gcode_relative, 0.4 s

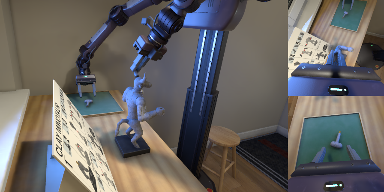R 350 -515 49, 29 58 -76, 89 -46 -1, 69. L 460 -76 312, 10 -54 -84, -95 19 -24, 11. Base. Camera 1006 368 474, -76 -55 -36, -61 79 8

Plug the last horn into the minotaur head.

T1 G91 G1 X0.0 Y0.4 Z0.3
T2 G91 G1 X1.6 Y2.5 Z-2.1 A0.0 B0.0 C0.0 S0.0
